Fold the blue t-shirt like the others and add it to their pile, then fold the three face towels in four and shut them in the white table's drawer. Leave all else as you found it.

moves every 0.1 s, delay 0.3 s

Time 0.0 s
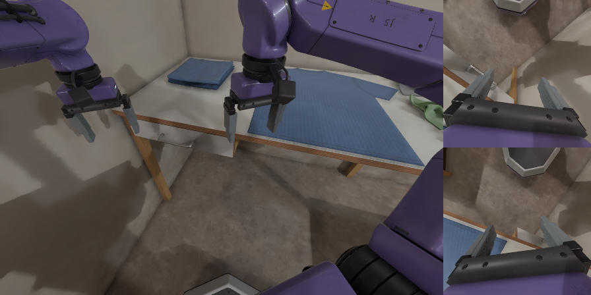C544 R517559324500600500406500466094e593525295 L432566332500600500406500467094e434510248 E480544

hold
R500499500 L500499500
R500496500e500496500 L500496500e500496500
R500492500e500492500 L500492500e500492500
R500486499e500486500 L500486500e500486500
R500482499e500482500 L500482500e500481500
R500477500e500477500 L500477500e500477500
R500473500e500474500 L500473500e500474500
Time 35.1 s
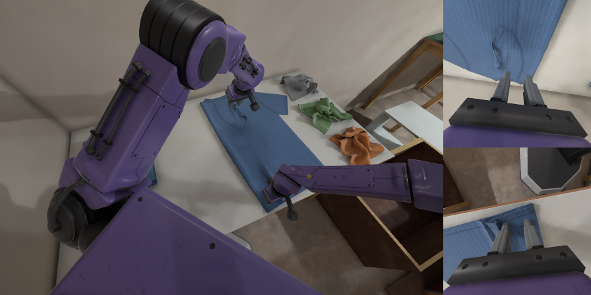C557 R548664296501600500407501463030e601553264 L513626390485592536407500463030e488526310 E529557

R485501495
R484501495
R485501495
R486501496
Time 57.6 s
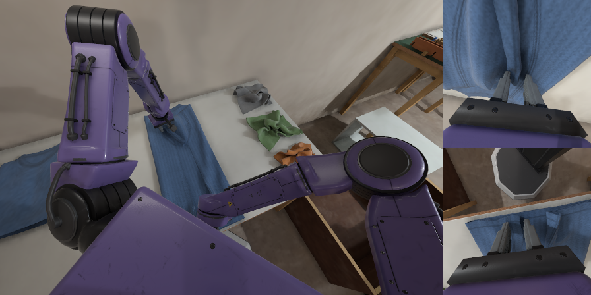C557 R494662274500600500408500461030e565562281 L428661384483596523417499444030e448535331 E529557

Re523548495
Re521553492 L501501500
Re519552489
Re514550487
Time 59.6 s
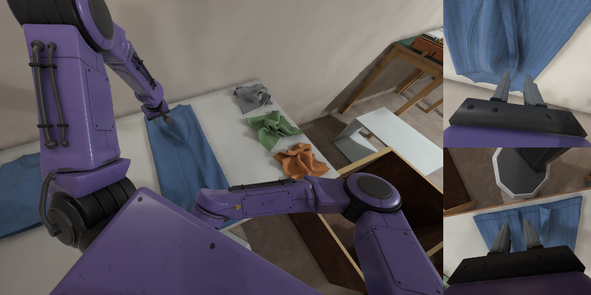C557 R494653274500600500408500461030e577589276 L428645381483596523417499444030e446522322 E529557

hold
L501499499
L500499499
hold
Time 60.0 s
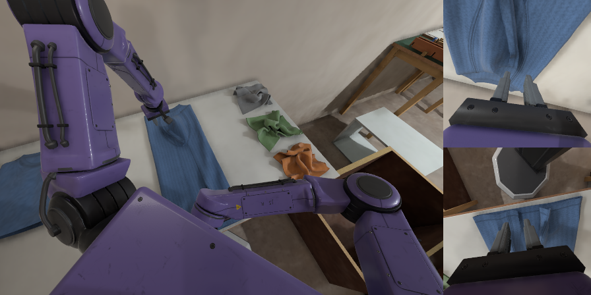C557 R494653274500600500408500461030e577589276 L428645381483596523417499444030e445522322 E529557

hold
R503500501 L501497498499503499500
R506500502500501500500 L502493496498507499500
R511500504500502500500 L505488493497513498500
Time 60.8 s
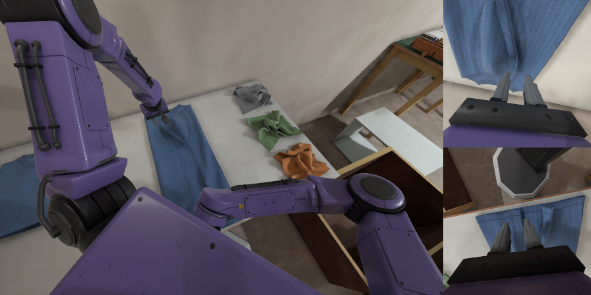C557 R496653275500600500407500462030e579588275 L429642380486596523413499451030e442520321 E529557

R519499508500504500500 L512486487494520497500
R520499508500505500500 L513487487494520497500
R521499508500506499500 L514489486494520498500
R522498508500511499500 L515491485495520499500
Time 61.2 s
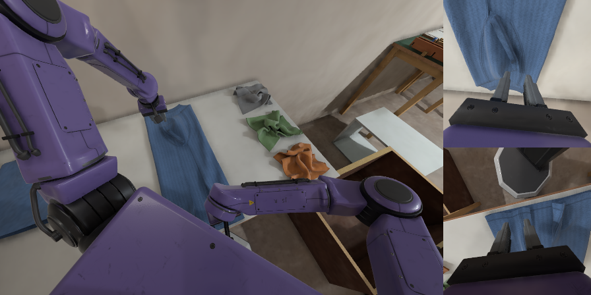C557 R502653277500600500406500467030e584588274 L432636376493598520404499472030e434516315 E529557

R523497507500515500500 L517492485495520500500
R524495506500519500500e522503486 L519492485496520501500
R525494505500520500500 L521492484496520501500
R526492504500520500500 L524493483496520501500
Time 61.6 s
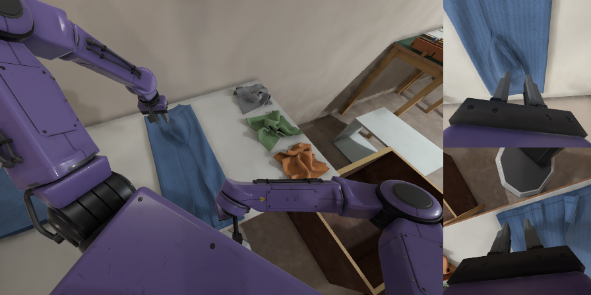C557 R509652280500600500403500475030e590586271 L437633371499599514400500495030e426515310 E529557

R527491503500520500500 L525493483495520501500
R529490503500520500500 L527494483495520501500
R530489502500520499500 L528495483495520501500
R531488503500520499500 L530496483495520501500e501500501
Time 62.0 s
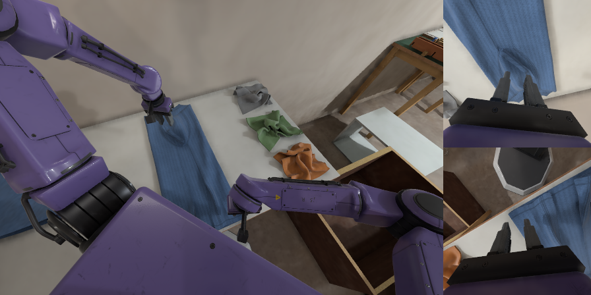C557 R517650282500600500400500498030e598587266 L444630366501600510402499518030e424514307 E529557

R531488503500520499500 L531497483496520501500e502501503
R532488504500520500500 L531498483496520501500e503501504
R533489504500520500500 L531499483496519501500e506501505
R534489506500521500500 L533499483497518501500e508501505
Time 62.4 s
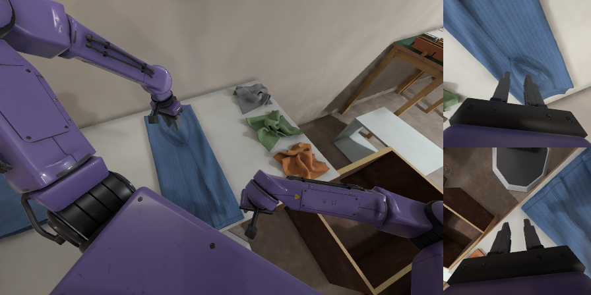C557 R527646283500600500402500521030e606585260 L453628360501600504408499540030e425513307 E529557

R535489506500521500500 L534499484498517500500e511500505
R536488507500521500500 L536500484500516500500e513499505
R537488507500521500500 L537500484500516499500e515499506
R538487508500521499500 L539500484500515499500e517499506
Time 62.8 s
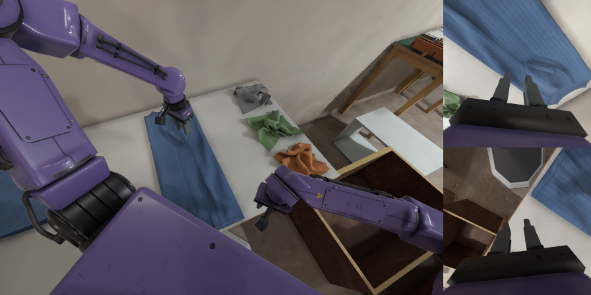C557 R538642284500600500410500543030e614584251 L464628355500600500419500559030e427513308 E529557

R539487509499520499500 L540500485500515499500e519500507
R540487510499520500500 L541500485500515500500e521501508
R541487510500520500500 L543500485500516500500
R543486509500521500500 L545500486500516500500
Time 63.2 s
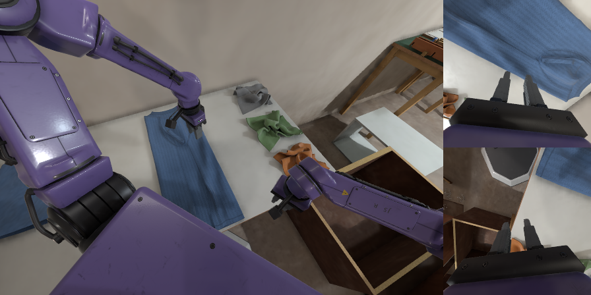C557 R550638287500600500423500564030e620582242 L476628350500600500432500573030e432513310 E529557

R544486510500521499500e509495476 L546499486500515499500
R545485511500521500500 L547499486500515499500
R544486511500520500500 L547500486500515499500
R539487509500517500500 L541500488500513500500
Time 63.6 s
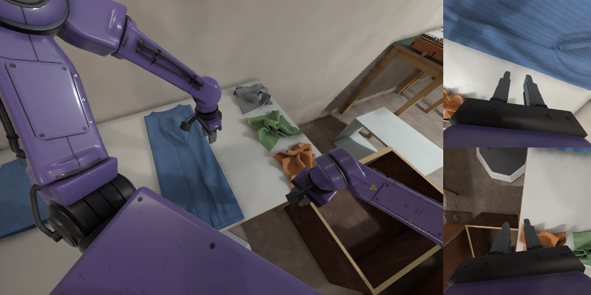C557 R564634290499600500440500580030e624579233 L490628345500600500446500584030e440513313 E529557

R531490508500513499500 L533500490499510500500
R518494504500508499500 L520500494500506499500
R508497502 L509500497500503499500
L502500499500501499500
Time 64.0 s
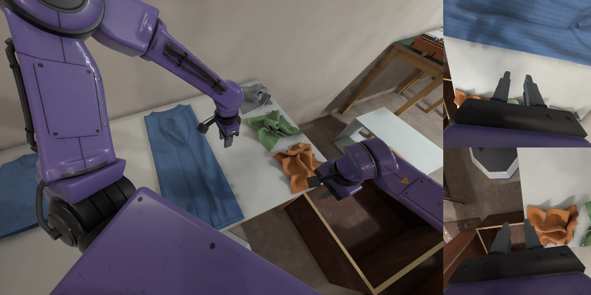C557 R577629294499600500459500591030e626577226 L505628340500600500460500592030e449514315 E529557

hold
L500500500
hold
hold
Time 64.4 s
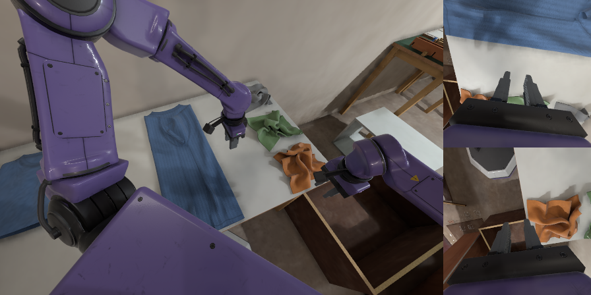C557 R581628294500600500463500593030e627576224 L509628339500600500464500593030e453515315 E529557

hold
L499500501
L499500501
hold
hold
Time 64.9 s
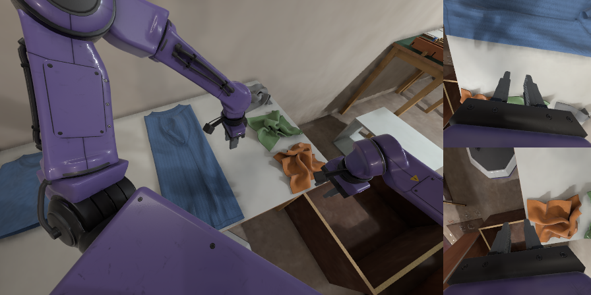C557 R581628294500600500463500593030e627576224 L509628339500600500464500593030e453515316 E529557

hold
B505500500
B517500500
B532500498
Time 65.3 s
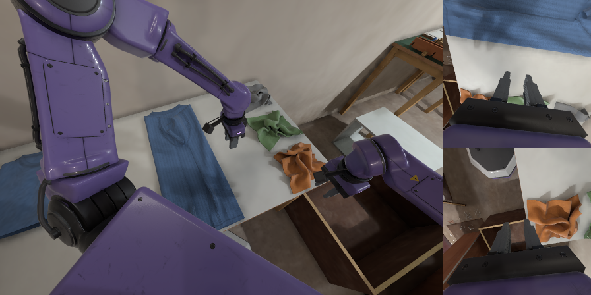C557 R581628294500600500463500593030e627576224 L508628340500600500464500593030e452515316 E529557

B542499491
B541499488
B529499489
B512499492
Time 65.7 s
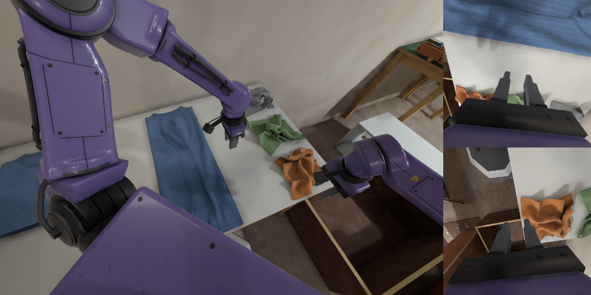C557 R581628295500600500463500593030e627576224 L509628340501600500464500593030e453515315 E529557

B502499500
L495496492 B499499517
B499499533
R500501505 L499503504 B499499543
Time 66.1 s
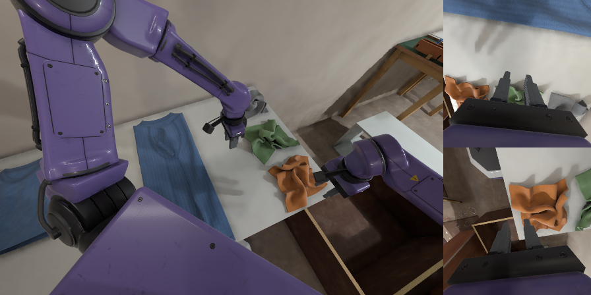C558 R580629293500600499463501593030e625576222 L508629338500600499464501593030e450515313 E529557

B500499552
R500501502 L499501501 B501499560
R498499498 B500499568
B499499574
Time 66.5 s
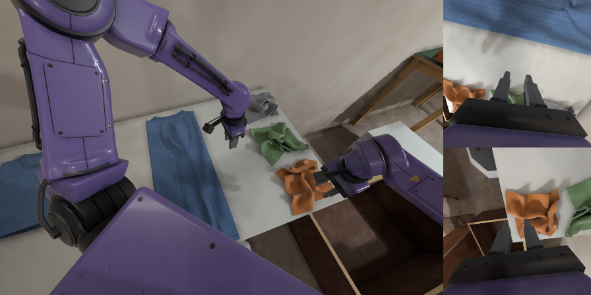C557 R581628294500600500463500593030e627576222 L508628340500600500464500593030e454515316 E529557

B499499579
B500499583
R500500501 L500500501 B500499585
B499499586
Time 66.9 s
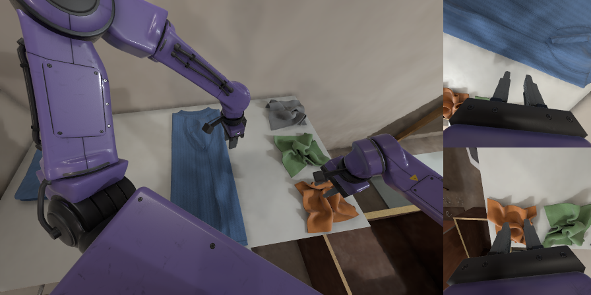C557 R581628295500600500463500593030e627576221 L508628340500600500464500593030e455515317 E529557

B499499586
B500499585
B500499581
B500499576
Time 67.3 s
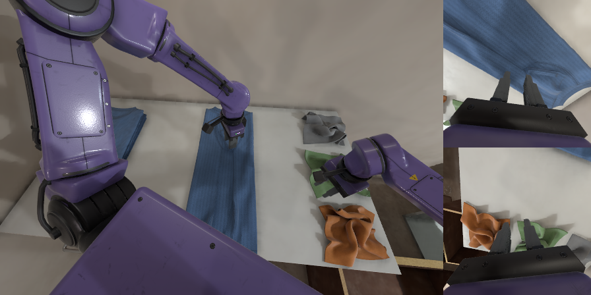C557 R581628295500600500463500593030e627576220 L508628340500600500464501593030e455515317 E529557

B499499570
B500499563
B500499554
B500499544
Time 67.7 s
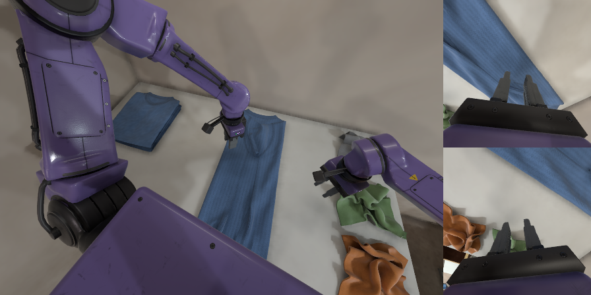C557 R581628295500600500463500593030e627576221 L508628340500600500464501593030e454515316 E529557

L502500500 B500499535
R501500499 B500499524
B500499513
R501500498 L501500500 B495499503
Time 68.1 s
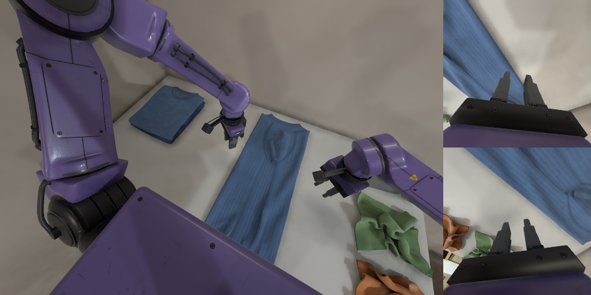C557 R581628295500600500463500593030e627576223 L508628340500600500464501593030e453515316 E529557

B483499500
B467499498
L498498496 B453499496
R497497495 B445500494
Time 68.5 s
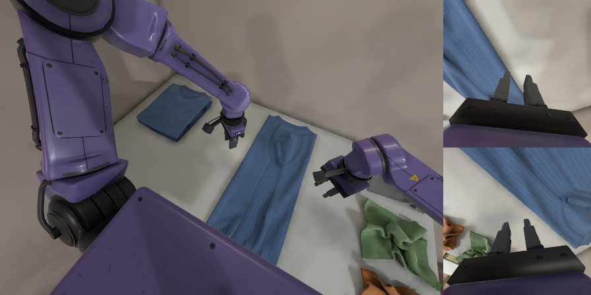C557 R581628294500600500463500593030e627576224 L508628339500600499464501593030e452515315 E529557

B443500495
B448500496
B459500497
B475500497
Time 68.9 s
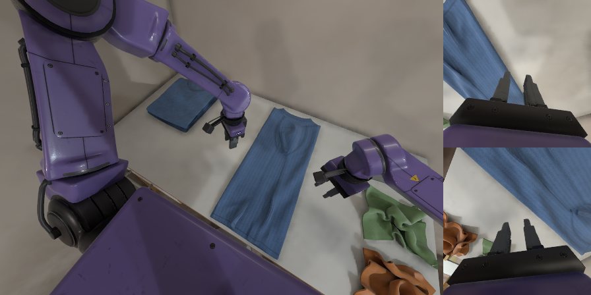C557 R581628295500600500463500593030e629576228 L509628340500600500464500593030e454515319 E529557

hold
hold
hold
hold
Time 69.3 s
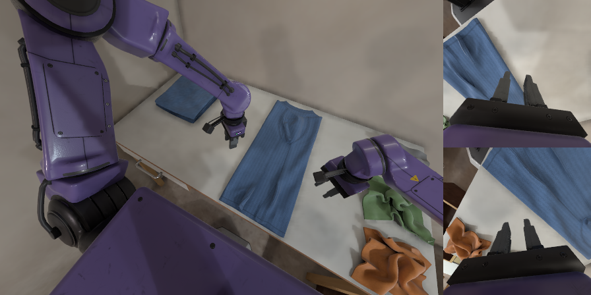C557 R581628295500600500463500593030e628576226 L509628340501600500464500593030e453515317 E529557

hold
hold
hold
hold
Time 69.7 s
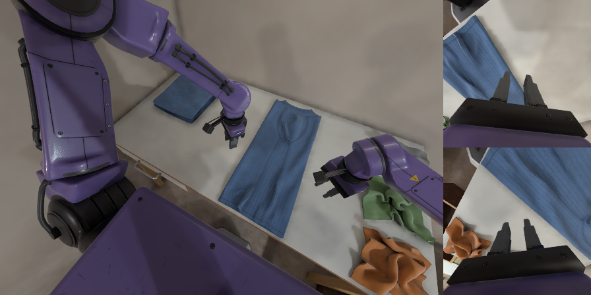C557 R581628294500600500463500593030e627576224 L508628340500600500464500593030e452515315 E529557

hold
R500504500e500504500 L500504500e500504500
R499510499e500511500 L499511499e500511500
R500520499e500520500 L500520499e501520500
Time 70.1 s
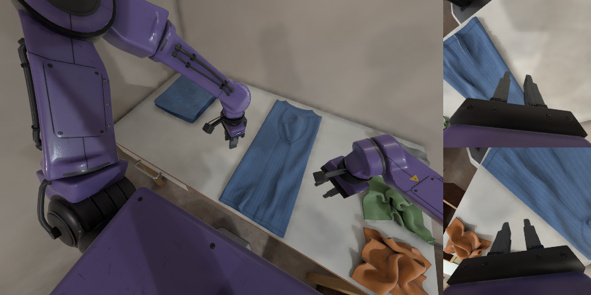C557 R581628294500600500463500593030e627576224 L508628340500600500464500593030e452515316 E529557

R500529500e500527500 L500529500e502526501
R501533501e500529500 L500532501e503529502
R500532500e500528500 L500532501e502529502
R500529500e500527500 L500529500e501528501
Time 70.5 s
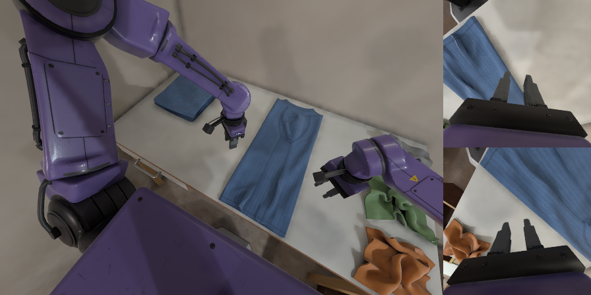C557 R581628294500600500463500593030e627575225 L508629340500600500464500593030e453514316 E529557

R499527500e500527500 L500527500e500527500
R500526500e500527500 L500526500e500526499
R500524500e500526500 L500523500e498526499
R500517500e500523500 L500518500e496522497
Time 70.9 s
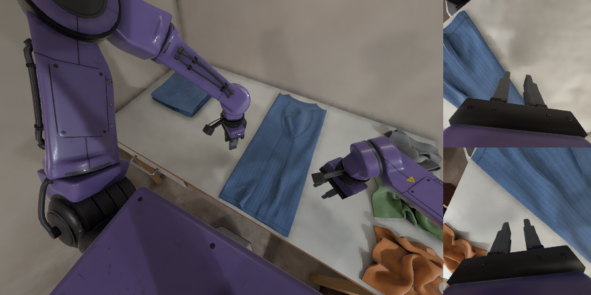C557 R581630294500600500463500593030e627575224 L508630340500600500464500593030e454515316 E529557

R500509500
hold
hold
hold
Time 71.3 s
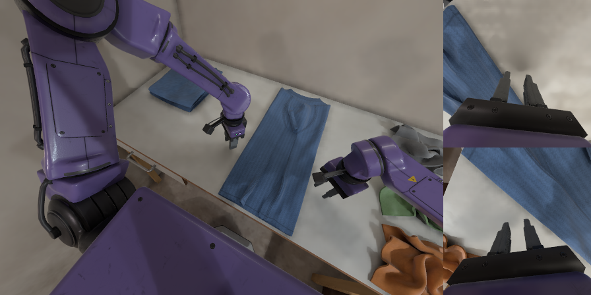C557 R581629294500600500463500593030e627575224 L508629340500600500464500593030e453515316 E529557

hold
E494499
E473494
E442488
E413482
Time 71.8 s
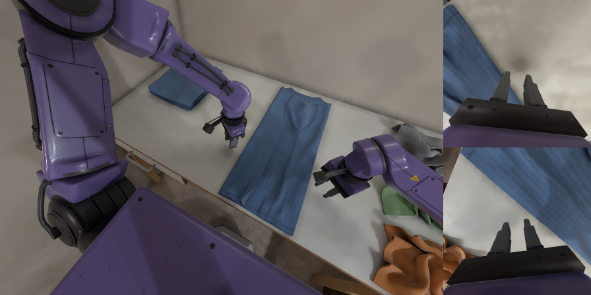C557 R581628294500600500463500593030e627576224 L508628340500600500464500593030e453515316 E529557

E399480
E409482
E438488
hold
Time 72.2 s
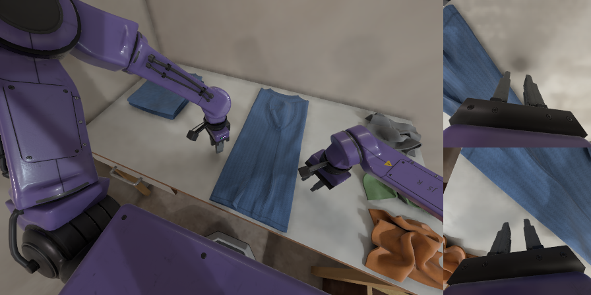C555 R569629307500600500448500585030e627577246 L490629339500600500448500585030e439516306 E519555

hold
hold
hold
hold
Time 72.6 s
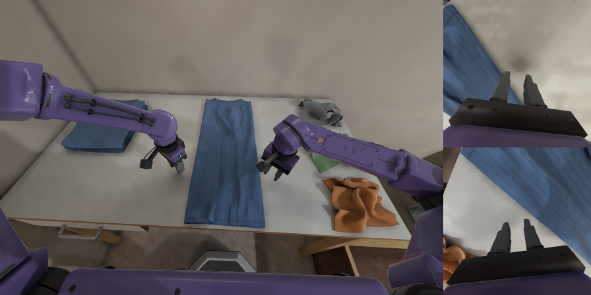C552 R543630324500600500424500565030e617578283 L458630330500600500424500565030e420517283 E501552

hold
R498500496500503500503 L502500495500503500500
R496500492500507500505 L505500490500507500504
R494500485500512500500 L509500482500512500500
R492500481500516500503 L511499477500516500504
R491500478500518500500 L513500473500518500500
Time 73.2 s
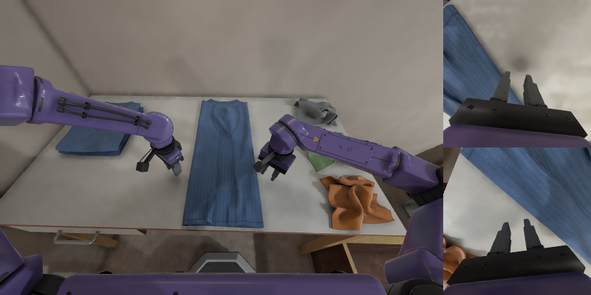C551 R542630324500600500424500564033e616578285 L457630329500600500424500565030e419517281 E500552

R489500477500519500504 L513500473500519500503
R489501477500519500500 L513501473500519500500
R489501476500520500503 L512501473500519500503
R489502476500520500500 L512501473500519500500
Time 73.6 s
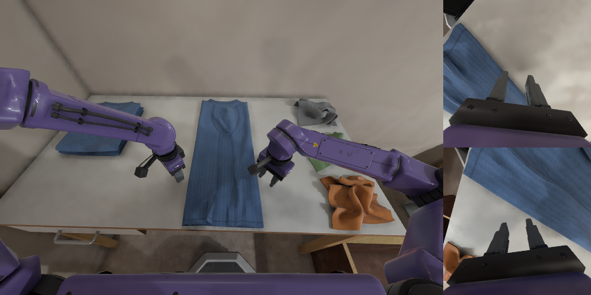C551 R540630319500600500435500576038e616579285 L460630322500600500435500576039e419516279 E500552

R489501476500520500503 L512501473500520500503e498499497
R489502476500519500500 L512501473500520500500
R489502476500519500500 L512502473500519500500
R489505476500519500500e494513503 L511505474500519500500
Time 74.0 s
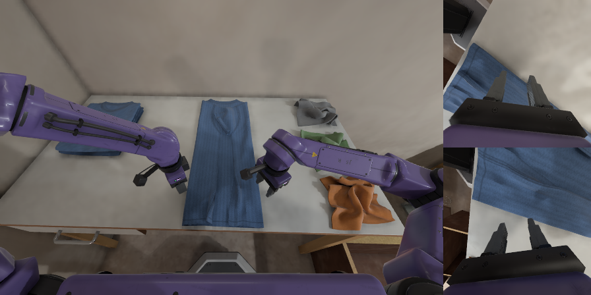C551 R536630311500600500454500589045e616581285 L464630313500600500453500588045e419514277 E500552

R489509475500519500500 L511509474500519500500
R489515475500519500500 L511515474499520500500
R489519476500519500500 L510519475499519500500
R490520479500517501500 L508520478499516500500
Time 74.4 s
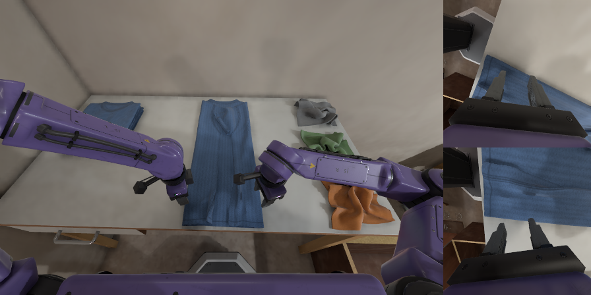C551 R532631303500600500475500597048e614583286 L468631305500600500474499597048e420513277 E500552

R492517483500513501500 L506517483500513500500
hold
R498505495500503500500 L502505495
L500501499500501499500
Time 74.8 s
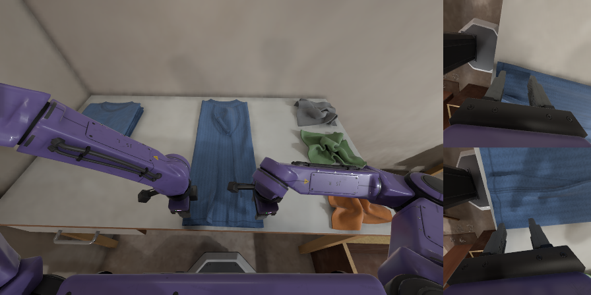C551 R529637295500600500496500600048e612589287 L471637296500600500496500600048e425514280 E500552

hold
L500500500
hold
R502503500 L500503500
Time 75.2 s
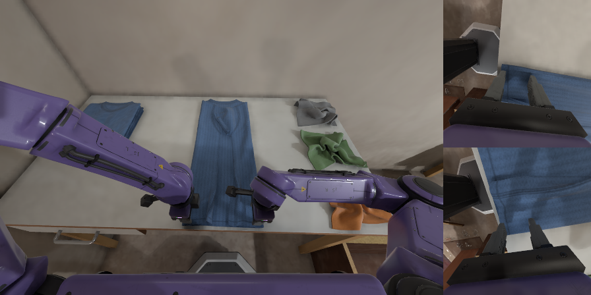C551 R527639292500600500503500600048e611591287 L472639294500600500503500600048e428514281 E500552

R505509500 L499509500
R506513500 L499513500
R504511500 L499511500
R502507500 L500507500
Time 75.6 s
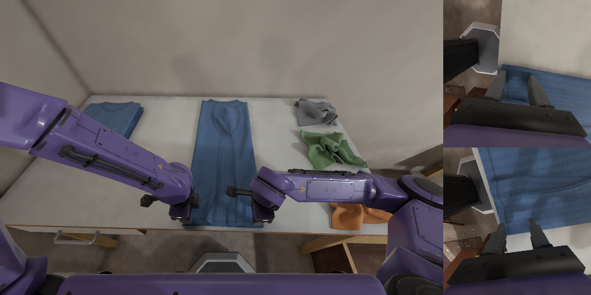C551 R528639292500600500503500600048e611592287 L472639294500600500503500600048e427515281 E500552

R500505500 L500504500
R500504500 L500504500
R500504500 L500504500
R500504500
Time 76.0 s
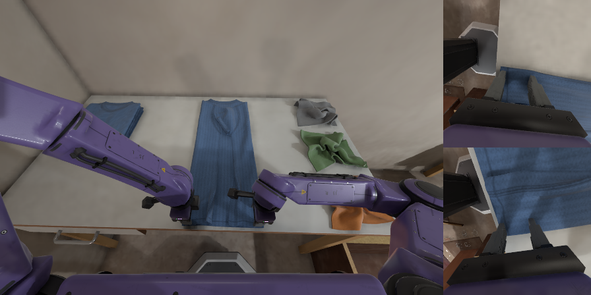C551 R529643292500600500502500600048e612592285 L472643294500600500503500600048e430516283 E500552

hold
R500503500500500500493 L499502500500500500493
hold
hold
